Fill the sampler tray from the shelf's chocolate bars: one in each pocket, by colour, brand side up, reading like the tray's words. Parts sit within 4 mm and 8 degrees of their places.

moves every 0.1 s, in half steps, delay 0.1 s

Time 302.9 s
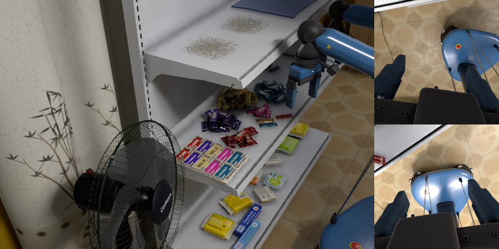C535 R637693618500600500581500558094e709636582 L586675526500600500581500558094e659639503

hold
R500502500 L500502500
R500510500e500510500 L500510500e500510500
R500520500e500522500 L500520500e500522500
R500528500e500532500 L500528500e500532500
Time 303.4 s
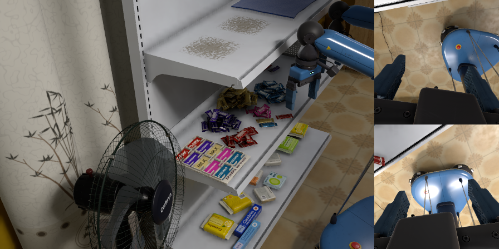C535 R637695618500600500581500558094e709637582 L586677526500600500581500558094e659640503

R500536500e500538500 L500536500e500538500
R500546500e500542500 L500546500e502542500
R500554500e500542500 L500554500e504542499
R500548500e500542500 L500548500e502540498
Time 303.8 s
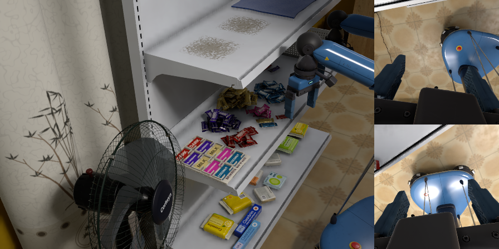C535 R637704618500600500581500558094e709644582 L586686526500600500581500558094e659648503

R500538500e500540500 L500540500e500540500
R500538500e500540500 L500538500e500540500
R500540500e500540500 L500540500e500540500
R500538500e500540500 L500538500e500540500
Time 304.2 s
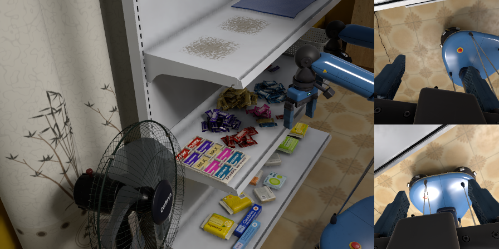C535 R637714618500600500581500558094e709653582 L586696526500600500581500558094e660657503

R500540500e500540500 L500538500e500540500
R500538500e500540500 L500538500e500540500
R500540500e500540500 L500540500e500540500
R500538500e500540500 L500538500e500540500
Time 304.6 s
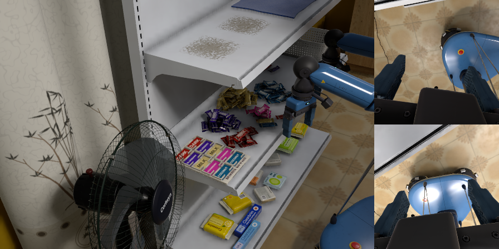C535 R637723618500600500581500558094e709662582 L586705526500600500581500558094e660665503

R500540500e500540500 L500540500e500540500
R500538500e500540500 L500538500e500540500
R500538498e500540500 L500538500e500540500
R500538500e500540500 L500538500e500540500
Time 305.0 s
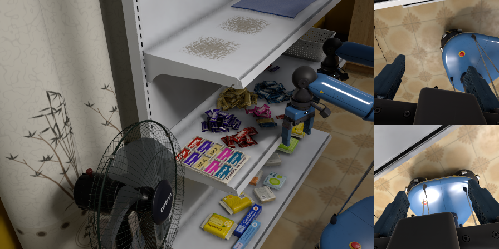C535 R637731618500600500581500558094e709671582 L586713526500600500581500558094e660674503

R502538500e500540500 L500538500e500540500
R500540500e500540500 L500540498e500540500
R500540500e500540500 L500540500e500540500
R500540500e500540500 L502540500e500540500
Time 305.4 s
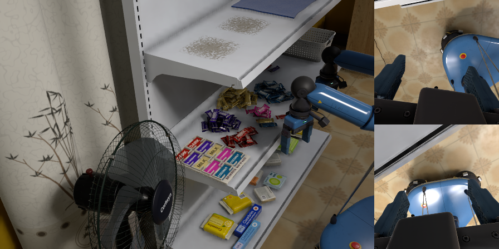C535 R637740618500600500581500558094e709680582 L586722526500600500581500558094e660683503

R500538500e500540500 L500538500e500540500
R500536500e500540500 L500536500e500540500
R500530500e500540500 L500530500e498540502
R500522500e500534500 L500520500e498534502
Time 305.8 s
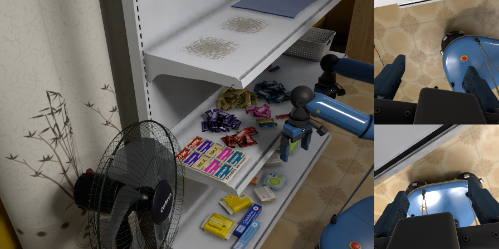C535 R637749618500600500581500558094e709689582 L586731526500600500581500558094e660692503

Re500518500 L500512500e498518502
hold
hold
hold
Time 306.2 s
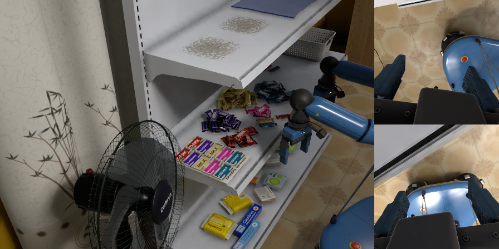C535 R637750618500600500581500558094e709693582 L586733526500600500581500558094e659697503

R500502500
hold
R506494501502492500500 L508498510502502500460
R515482505504478503500 L520492531504506499460
R524470511505462505460 L538488553507510497460
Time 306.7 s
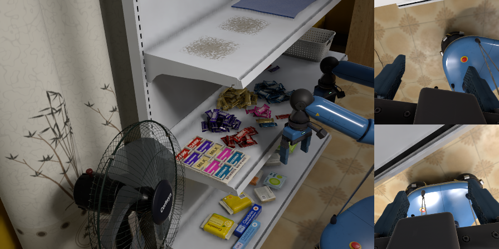C535 R637750618500600501580500560094e709693582 L587733527500600501582500558094e660696503

R532458515505448503460 L554484566509514498500
R533452517507442504460 L568482567511516498460
R535452517509440504500 L578482560513516496465
R535452517512440502460 L586482550513518496500
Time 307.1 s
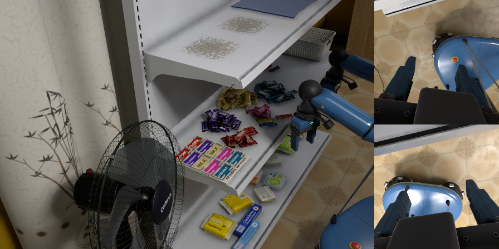C535 R644742621495600504554499584081e715695580 L598729540501600506587496549057e662695498

R535452517512440500470 L591482537513518498500
R536454515512440500500 L587484526511514498500
R534452515512440500500 L573488515509512498500
R535452517515440499500 L549492508507508497500
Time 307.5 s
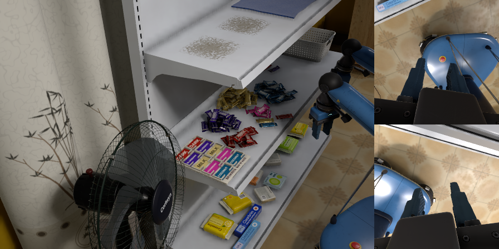C535 R651731625490599510511491599037e721696578 L616726548504599513592492538036e666692485

R535452517515440499500 L522496504
R531458517513446498500
R524464513511456498500
R517476507509472498500
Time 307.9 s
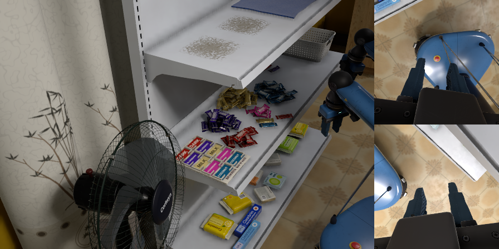C535 R659721629485598515468481593037e725697576 L623724549505599516593490534036e667691480

R507490504504488499500
hold
hold
hold
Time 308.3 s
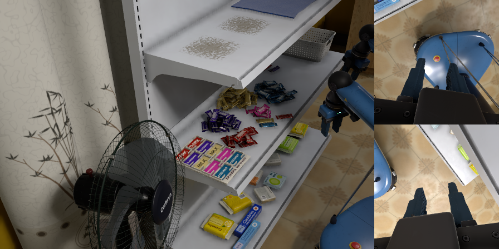C535 R661717630484597516456478587037e726697576 L623725549505599516593489534036e667691480

B501502501
B502509505
B504519510
B507529515
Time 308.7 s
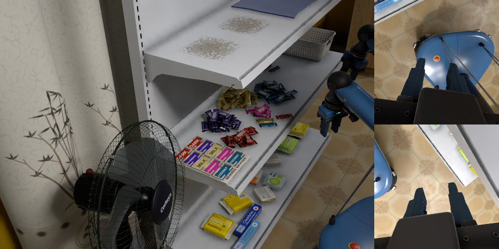C535 R658717629483597516455478587037e724697575 L621724548505599516593490535036e666691480

B509538520
B510546525
B511553528
B513558531
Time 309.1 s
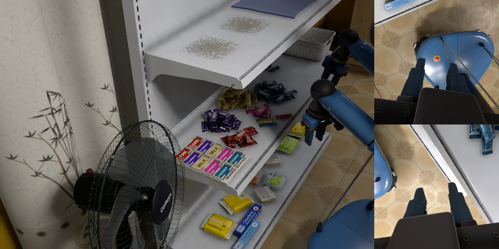C535 R634718618482597515449478583037e706697570 L602725535504599516590490541036e654691471

B513562533
L498500498 B513564534
B514565535
B514565535
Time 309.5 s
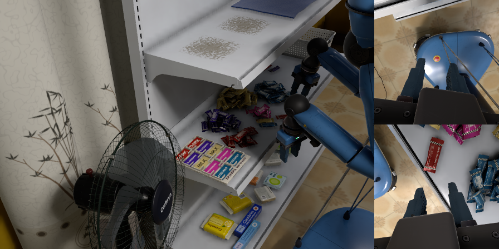C535 R599718599481597513441478578037e676697559 L575725513502599517586489550036e634691455

B513563533
B512559531
B512553529
B511547526
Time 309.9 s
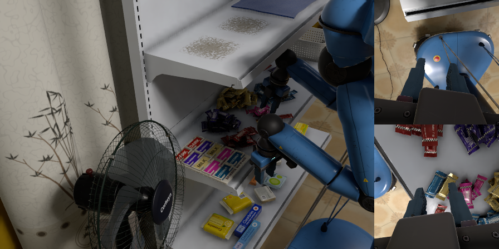C535 R566717576480597511434478571037e647697545 L552725489501599517580489559036e616691437

R504500503500500500500 B509539521
B507530516
B505520511
B502511506
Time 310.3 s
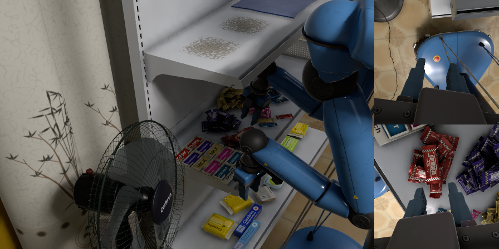C535 R548717562480597510429478567037e629697534 L539725473500598517577489563036e605691424

hold
hold
hold
hold
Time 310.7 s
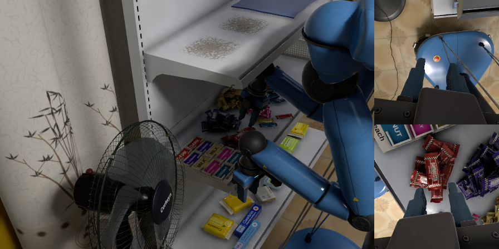C535 R547717561479597510429478567037e626697532 L538724472499599517576489564036e603691422

hold
hold
hold
hold
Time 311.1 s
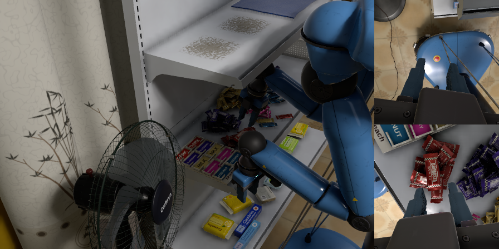C535 R547717561480597510429478567037e626697532 L538725472500599517576489564036e603691422

R495504497504504499500
R487506491511508496500
R484510487516510489500
R481512484517512485500
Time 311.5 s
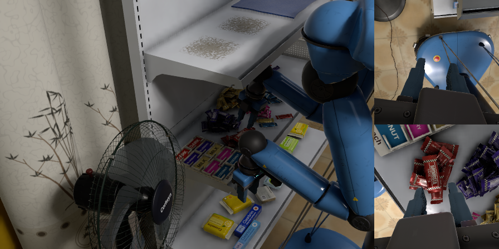C535 R546719559483597516431476568037e626697532 L538724472500599517576489564036e603691422

R480512486518514483500
R484512487515512485500
R491512492508506489500
R498510500501502494500
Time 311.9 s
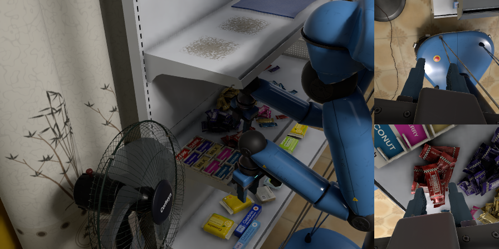C535 R542721556496596529434476572037e618696531 L538725472500599517576489564036e603691422

R502506502
hold
hold
hold
R502510502501502496500
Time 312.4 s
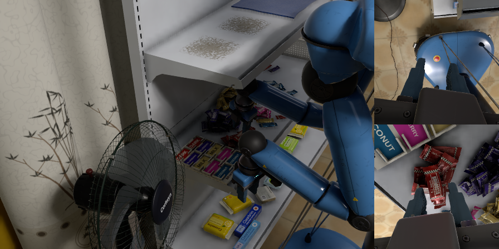C535 R542723557498596528434477572037e617696531 L538725472500599517576489564036e603691422

R503520505502502492500
R503526505502502488500
R505526507502502488500
R503522507502502490500
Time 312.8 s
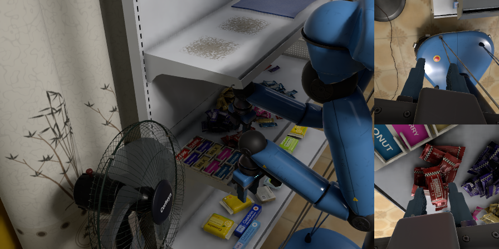C535 R542726557503596529434480573037e616695531 L538725472500599517576489564036e603691422

R503516505
R502512502
R502508502
R502504500
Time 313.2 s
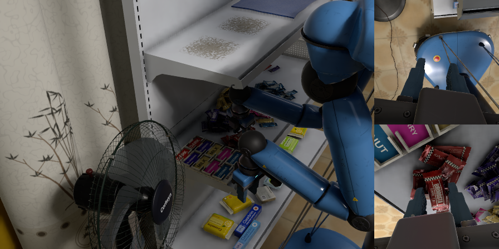C535 R543730559508595530434482573037e615695531 L538725472500599517576489564036e603691422

hold
hold
R500500500498500500484
hold
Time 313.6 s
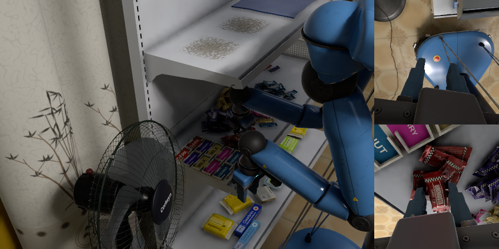C535 R543731559508595530434482573037e615695531 L538725472500599517576489564036e603691422

hold
hold
hold
hold
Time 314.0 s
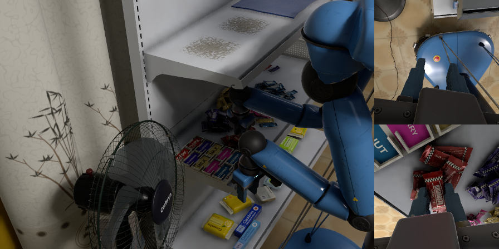C535 R543731559508595529434483573027e615695531 L538725472500599517576489564036e603691422

R496488499503498507500
R491472496504496513490
R470456488497492514500
R447448481490488510500
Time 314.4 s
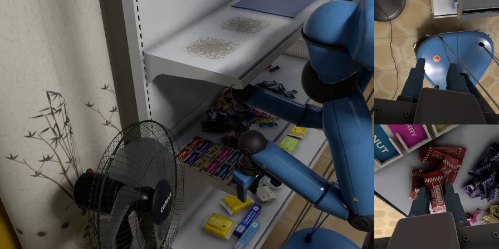C535 R541727558502595530434478571027e616696531 L538725472500599517576489564036e603691422

R424466474487490502500
R408490471485492495500
R400498468485490493500
R402498468485490495500
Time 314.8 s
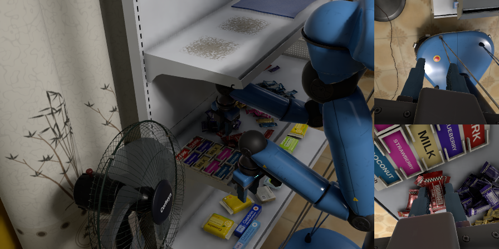C535 R524721552500598521428485568027e602691532 L538725472500599517576489564036e603691422

R403500466485490495500
R405500467485490495500
R402500468486490499500
R402508468487490504500
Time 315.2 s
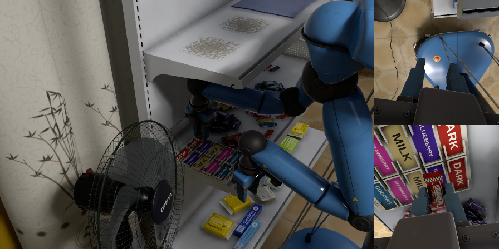C535 R502721545503599510423496564027e581680533 L538724472499599517576489564036e603691422

R420536474487488505500
R441560480487488505500
R469552490491494504500
R490526498
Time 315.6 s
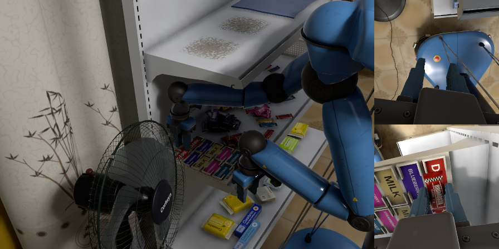C535 R487730540501600501418500557027e567666534 L538725472500599517576489564036e603691422

R500510500
hold
hold
hold
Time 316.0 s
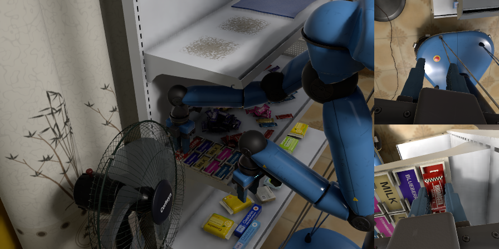C535 R486732540500600500418500557027e566665534 L538725472500599517576489564036e603691422

R500506500
R500512500500498500500
R498514500
R498514500
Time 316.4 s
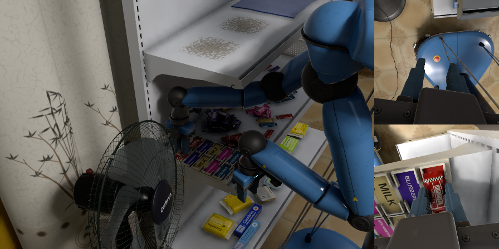C535 R486734540500600500418500557027e566665534 L538725472500599517576489564036e603691422

R500512498
R500510498
R502510500
R500506502
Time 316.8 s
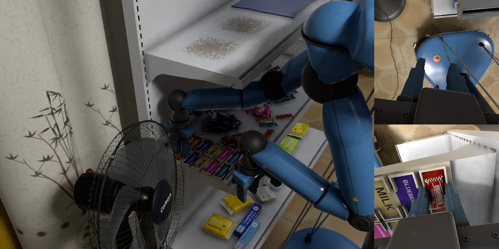C535 R486737540500600500418500557027e565664534 L538725472500599517576489564036e603691422

hold
R500500500
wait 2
R500500500500500500510
R500500500500500500506
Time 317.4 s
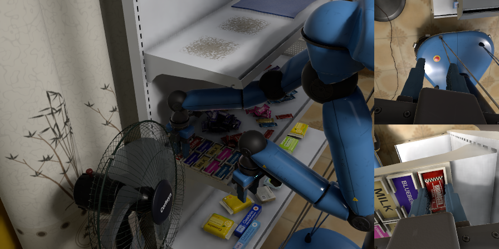C535 R486737540500600500418500557027e565664534 L538725472500599517576489564036e603691422

hold
hold
hold
hold
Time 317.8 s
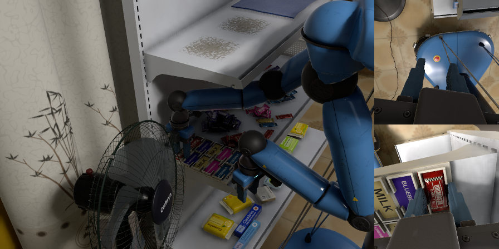C535 R486738540500600500418500557033e564664534 L538725472500599517576489564036e603691422

hold
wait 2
R502488500
R504472503500498500504
R508448512502494498500
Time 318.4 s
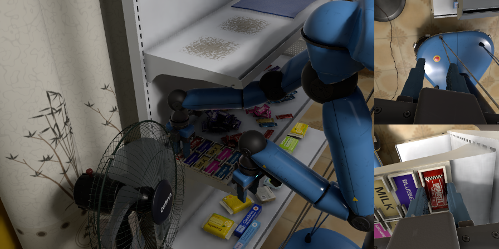C535 R486736540500600500417500556033e565664534 L538725472500599517576489564036e603691422

R517432526505490495500
R531438547505488493500
R544456564506486491500
R552474576508486491500
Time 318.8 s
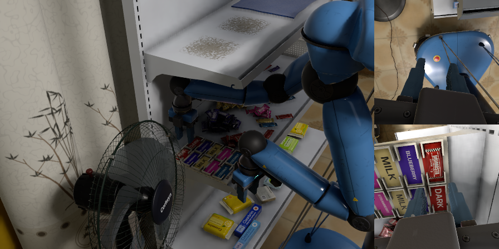C535 R491723547503600504413501550037e568668536 L538725472500599517576489564036e603691422

R555486582508486491500
R555492582506486491500
R555494582506486491500
R557494583506486491500
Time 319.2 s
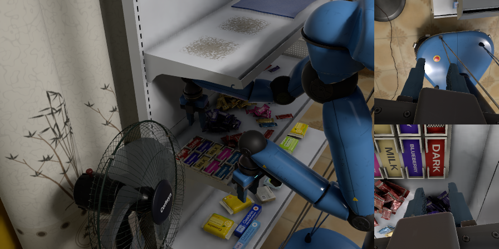C535 R503720565508599509409504540037e575673541 L538725472500599517576489564036e603691422

R555492582506486491500
R555494580506488491500
R551496573506488491500
R531502547
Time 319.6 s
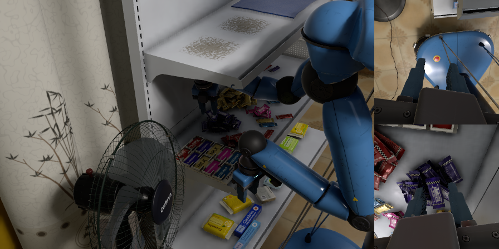C535 R515718583513598514405508531037e581677547 L538725472500599517576489564036e603691422

R513508519
hold
hold
R498500498
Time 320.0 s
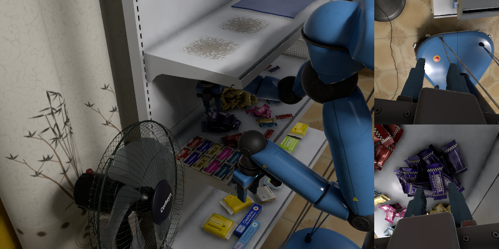C535 R518720587514598515405509529037e583678549 L538725472500599517576489564036e603691422

hold
R500500500
hold
R502504500
R502514502500498500500
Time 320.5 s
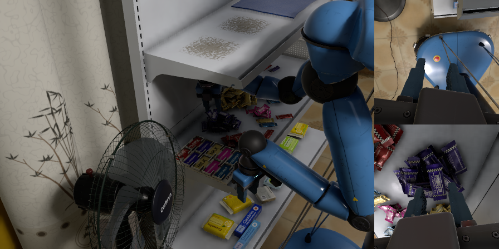C535 R518720587514598516405509529037e583678549 L538725472500599517576489564036e603691422

R503524505502498502500
R505528505
R503526505500500502500
R501518504
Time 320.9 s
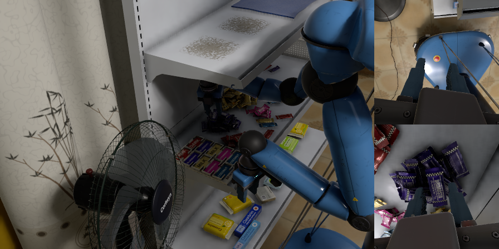C535 R519725588513598516405508529037e584679549 L538725472500599517576489564036e603691422

R502514502
R502510500
R502506500
hold
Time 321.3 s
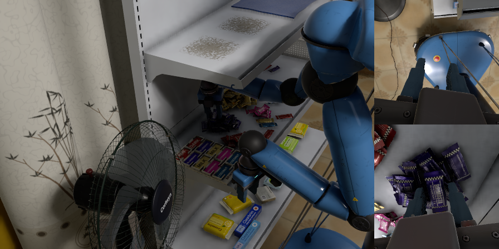C535 R519728588513598516405508529037e585680549 L538725472500599517576489564036e603691422

hold
hold
hold
hold
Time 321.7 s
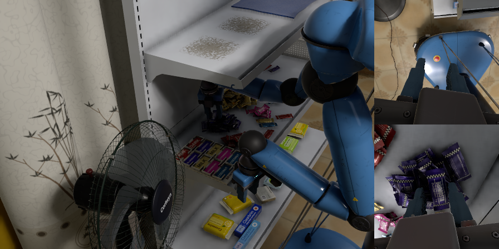C535 R519728588513598516405508529037e585680549 L538725472500599517576489564036e603691422

R500502500
R500502500500500500484
hold
hold
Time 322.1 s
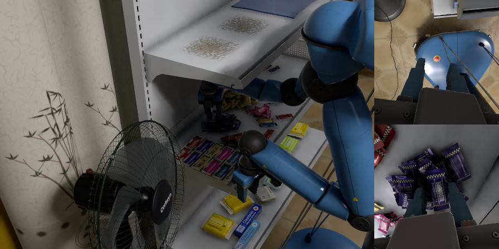C535 R519728588513598516405508529037e585680549 L538725472500599517576489564036e603691422

hold
hold
hold
hold
